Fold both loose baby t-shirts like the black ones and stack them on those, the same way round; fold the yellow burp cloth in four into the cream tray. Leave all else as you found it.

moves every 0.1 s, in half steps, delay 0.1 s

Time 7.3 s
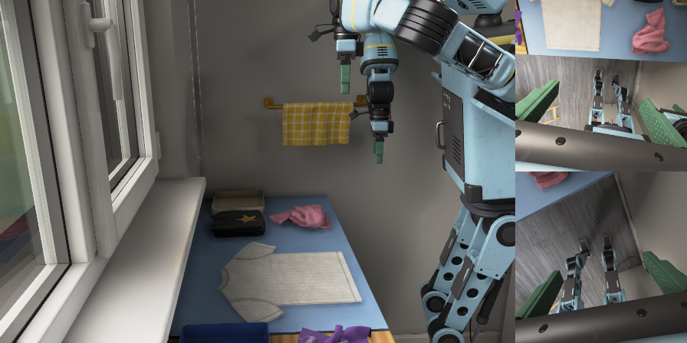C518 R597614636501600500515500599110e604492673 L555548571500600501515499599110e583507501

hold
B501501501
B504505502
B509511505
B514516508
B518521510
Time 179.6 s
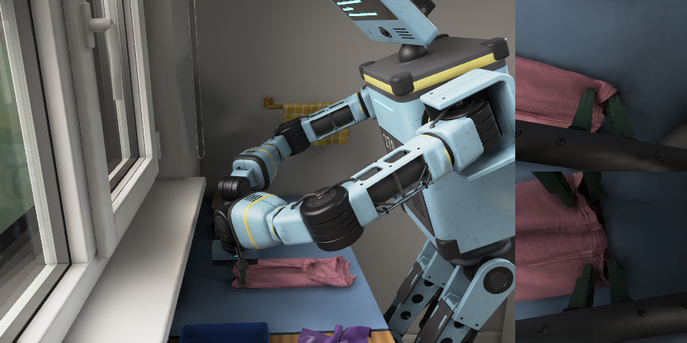C518 R481665550501598479400500497018e524591622 L481665527499596528400500497018e531591457

R506508500
R504508500500500500496 L506510500500500500496
R507508502 L508510499
R507508502500500500497 L506508500499500498497
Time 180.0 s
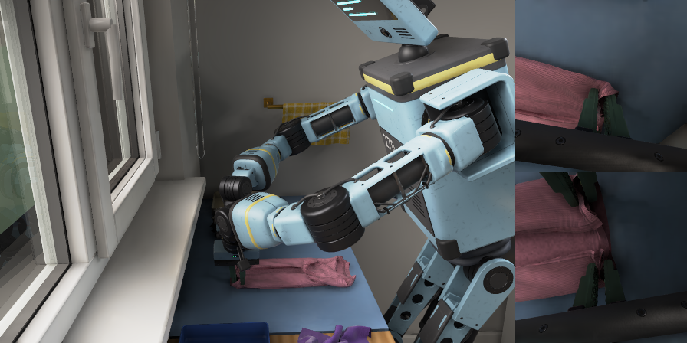C518 R482665550501598479400500497010e524591622 L482665527499596529400500497010e532591456

L506508500
R504508500 L506508500
R507510502 L508508499
R507510502
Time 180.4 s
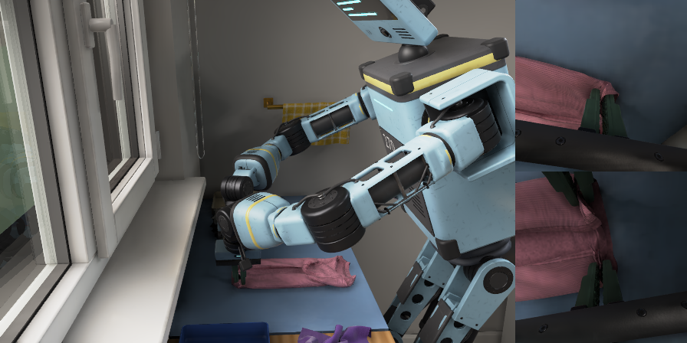C518 R482665550500598479400500497007e524591623 L483665527499596529400500496006e532591456

L504510499
hold
R503508501
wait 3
R504494500501498502500 L504494499498500501500
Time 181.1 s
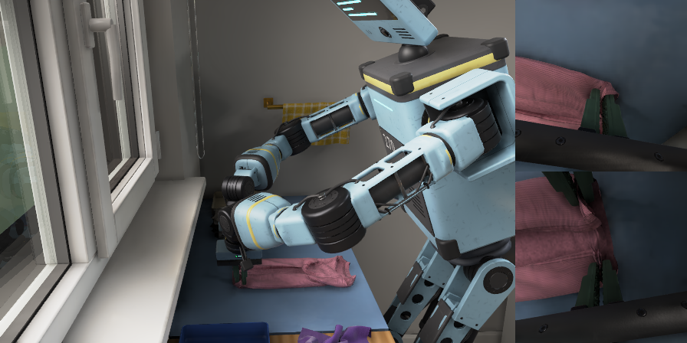C518 R483665550500598479400500497007e524591623 L483665527499596529400500497006e532591456

R507478502501496504500 L507478497497498503500
R511458500501496508500 L510458498498496505500
R515444499500496511500 L517444500498496507500
R525444499500496511500 L525442499500498506500
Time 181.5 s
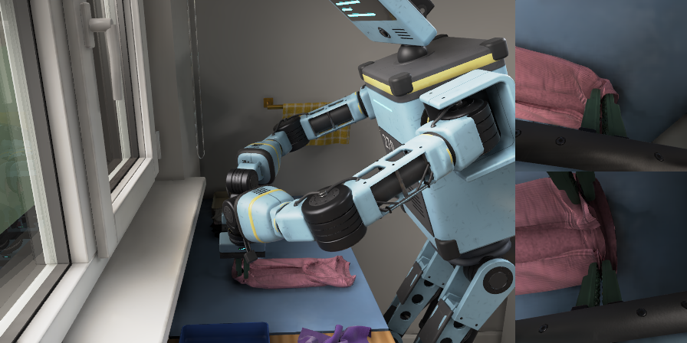C518 R485657550495598480400494494006e524588628 L486657527495596527400496494005e532587451

R532446499500498511500 L534448500500498506500
R539450500500500511500 L538452498500500506500
R544454498499500509500 L542454499500500506500
R549460499501500508500e500480522 L549460499500500506500
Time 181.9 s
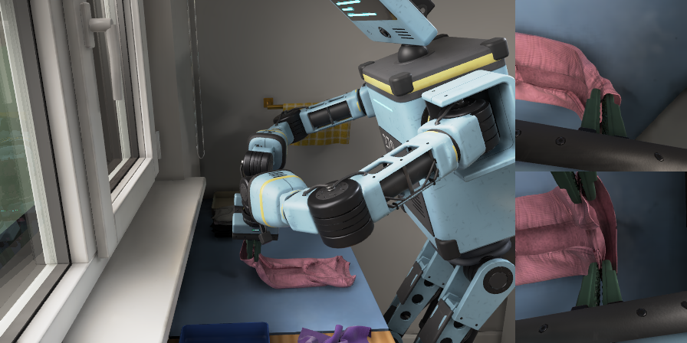C518 R494645550487597479401485493006e524584635 L494646526490596527401491494005e534582444

R551466498501500508500 L553464499500500506500
R553470499499500509500 L555470498500500504500
R558476499499500509500 L557474498498500505500
R559480499501500508500 L559480499500500506500
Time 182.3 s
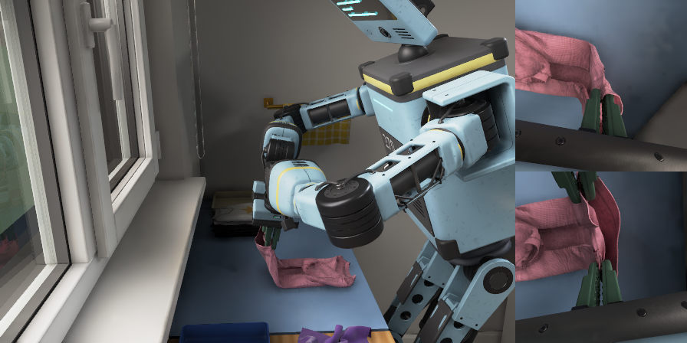C518 R505638550480596479403478494006e524581638 L506638526485595526401486494005e537580439

R561484498501500508500 L561484498500500506500
R561490498499500509500 L561490498500500504500e508498488
R561496498499500509500 L561496498500500504500
R561502498501500508500 L561500498500500506500
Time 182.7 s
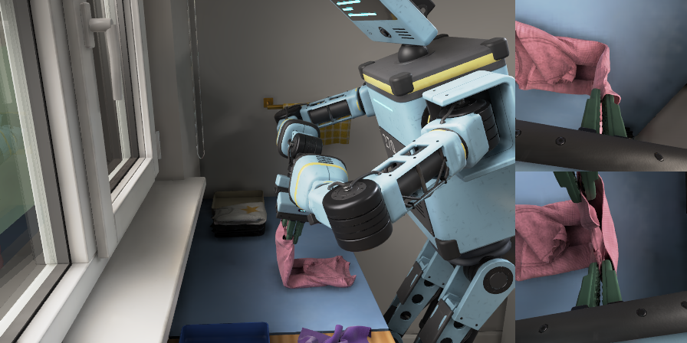C518 R519635550473594479404471494005e525583638 L520636526480594527402481493005e539580435

R563504497500500506500 L563506497500500506500
R563510497500498506500e502518482 L561510498500500504500
R559520499500498506500e503522480 L561518498499500503500
R558528499500500504500 L558526499
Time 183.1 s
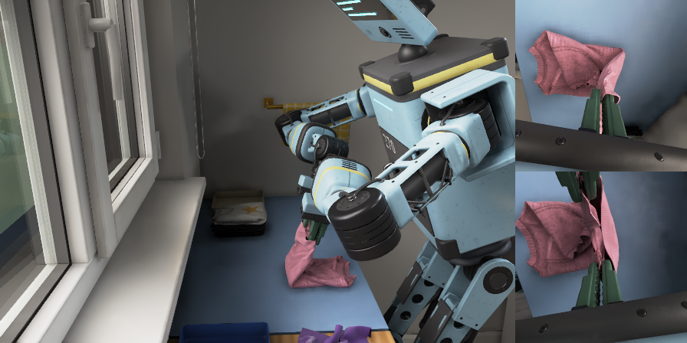C518 R533638550468592479406466493005e525588634 L533638526476594526403477494005e542585435

R558534499 L556534500
R551540498 L551542500
R542548499 L545548500
R532556501 L533554498e520530501
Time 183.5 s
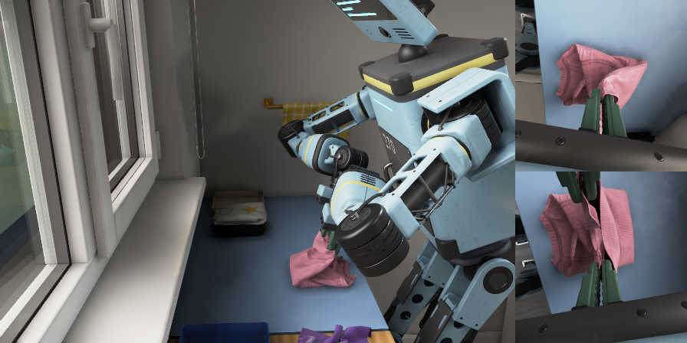C518 R544646549467592478406465494005e529597631 L545647526476594526403477494005e546594435

R523558500 L523556500e519526499
R515548499 L513548501e517522500
R506536500 L506536500e511516500
R503520501 L502520499
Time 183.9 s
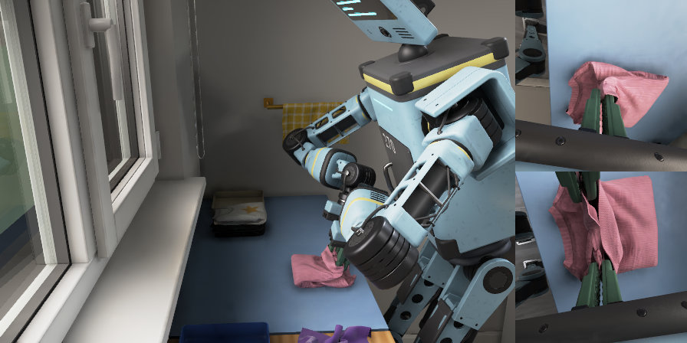C518 R547657549467592478406465494005e532602631 L548657526476594526403477494005e549598436

hold
L500500500501500502500
hold
hold
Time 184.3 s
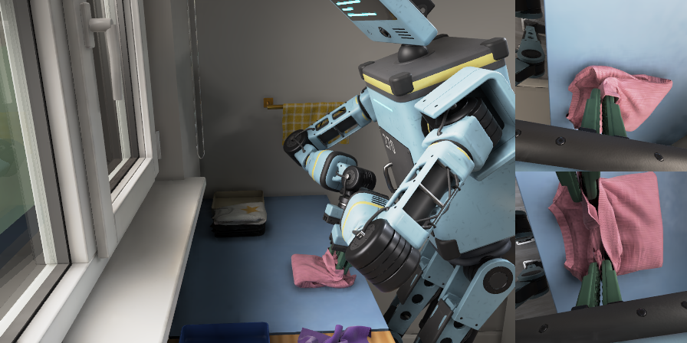C518 R547658549468592478406466494005e533602631 L548658526476593526403476494005e550599436

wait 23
R502500499500500500505 L503500501499500498505
R506500500500500500515 L506500500501500497515
R509500501 L506500500501500497500
R509502501 L508500499
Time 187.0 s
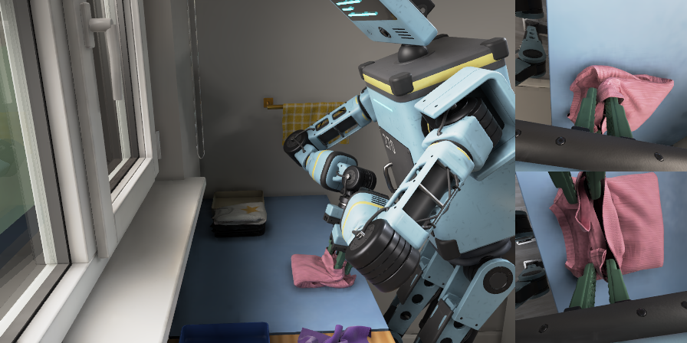C518 R548658549468592478406466494020e533603631 L549658526477594527403478494020e550599435

hold
R500500500
hold
hold
hold
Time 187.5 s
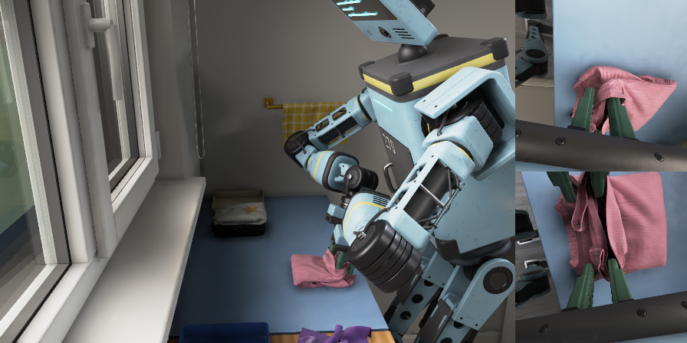C518 R549658549468592478406466494020e533603630 L550658526477594527403478494020e550599435

hold
R509500501499500498500 L509500501502500493500
R520498501500500496500 L520498501501500485500
R526494501500500489500 L528494500500500478500
R530486499501500485500e496496495 L530488501503500473500
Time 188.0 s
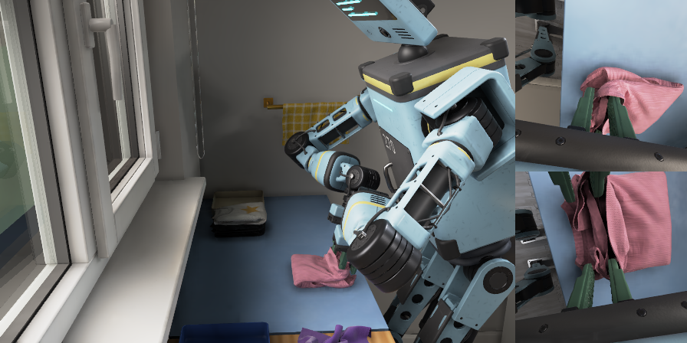C518 R553657550471593478405469494020e534604630 L554657526487595527401488494020e550599435

R523474500504500483500 L522474500503500475500
R511464500504500483504 L510464498505502479504
R496462500504502483500 L496462500505502485500
R483466500505502485500 L485466501505500490500
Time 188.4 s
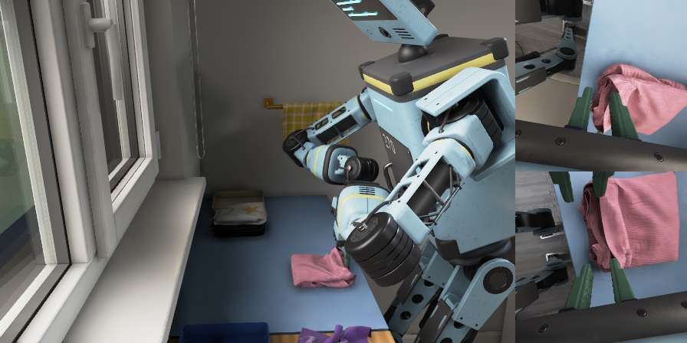C518 R555650550483597481402482493024e531601629 L556650526502595531400504494024e549593433

R478474500504500488500 L478474500503500492500e490470491
R478482500503500492500 L478482498502500495500e491474493
R487490499 L487490501501500497500
R496498500
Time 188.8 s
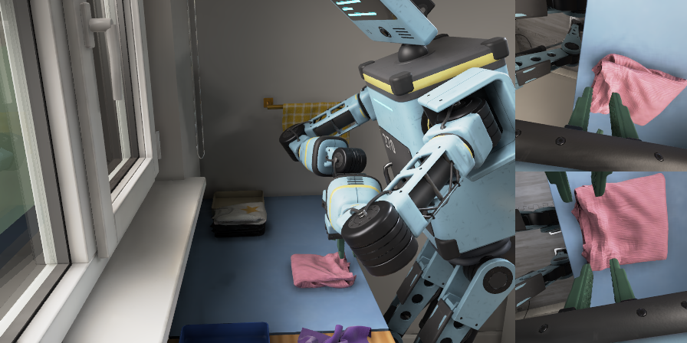C518 R551646550489598484401488493024e529597630 L552646526506594533401508494024e547589431

L500500500
hold
hold
R485500499502502495505 L485500499504500499505
R468500499507502491510 L468500499508500499510
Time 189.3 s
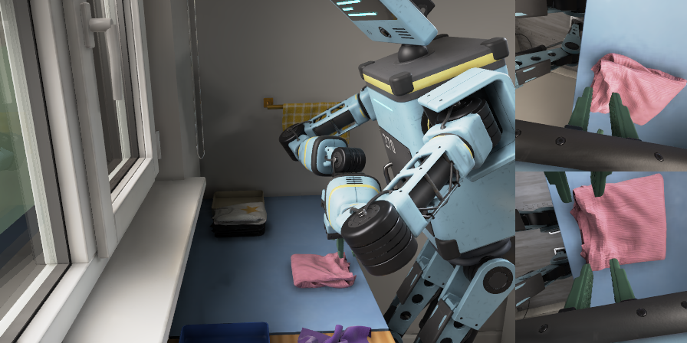C518 R550646550490598485401489494025e529596630 L551646526506594534401509494024e547588431

R449498500510502488500 L451500500511500500500
R438498500513504484506 L440500499513502499516
R436500501515504484500 L435498499515502499500
R438500500515504484503 L435500499515502499518
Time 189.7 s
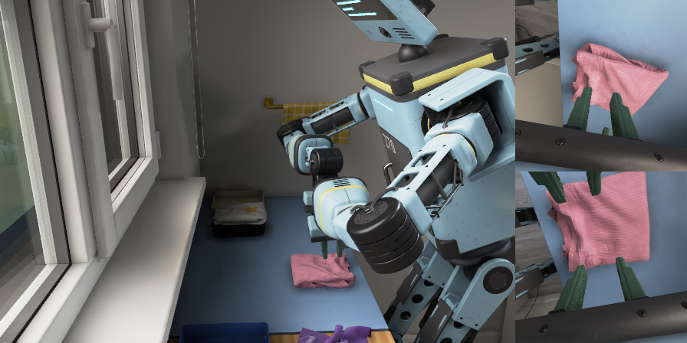C518 R537646550501600495400501496041e526592629 L538646525507590542401510496040e549585428

R439506502513504484500 L436506501514502497500
R441514503512504487500 L434514501512502498500e491496505
R448528503509504490500 L441530503510502498500
R458540501508504493500 L452540503508504499500
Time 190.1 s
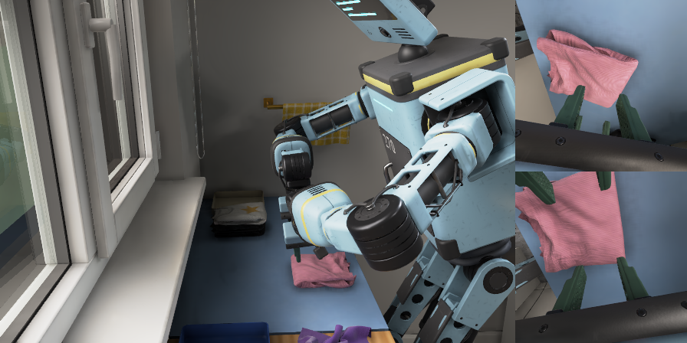C518 R525649550512599503401512499043e524590625 L524649526509586550401512499044e547585429

R475542501505502496500 L472542500
R487534501502500499503 L487534499502500499503
R496520500500500500500 L496520500
hold
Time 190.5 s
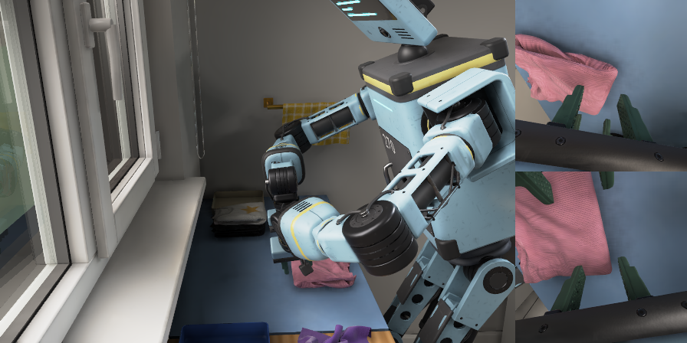C518 R521657550514599506401514500046e525593622 L520657525511585552401513500047e547589431

hold
R502500499 L502500499
hold
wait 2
R500504500 L498504501
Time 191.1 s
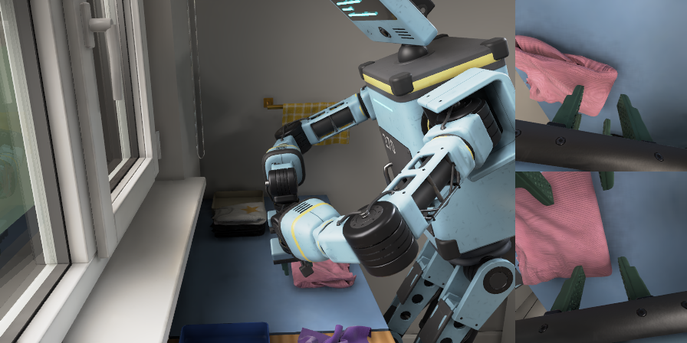C518 R521657550514599506401514500046e525593622 L521657525511585552401513500047e547589431

R500510500 L499508503
R500516500e499500498 L501514502
R500520500 L501516502
R498520501 L499518503
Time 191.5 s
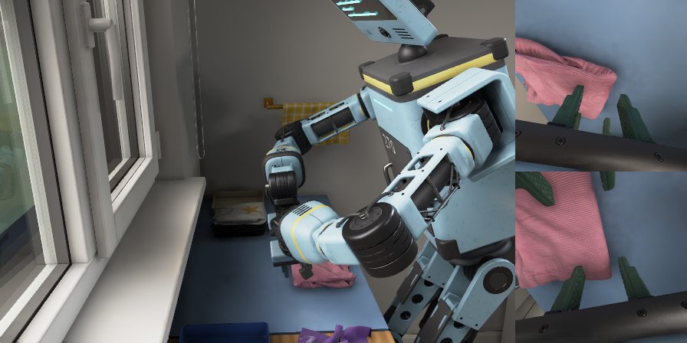C518 R521660550514599506401514500046e525593622 L520659526511585552401513500047e547590432

R500520500 L499518503
R500516500 L499514503
R500512500 L498508501
hold
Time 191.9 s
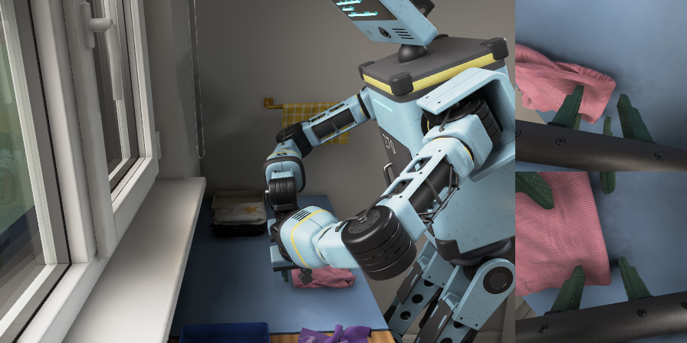C518 R521663550514599506401514500047e526595621 L520662526511585552401513500047e547592433

L500502500
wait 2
R500502500
R500504500 L500504500
R500508500 L500506500
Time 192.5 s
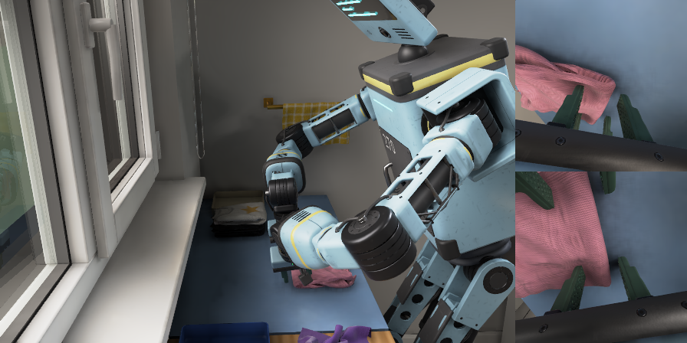C518 R521664550514599506401514500047e526595621 L520663526511585552401513500047e547592433

R500508500 L500506500
R500508500 L500506500
R500508500 L500506500
L500506500
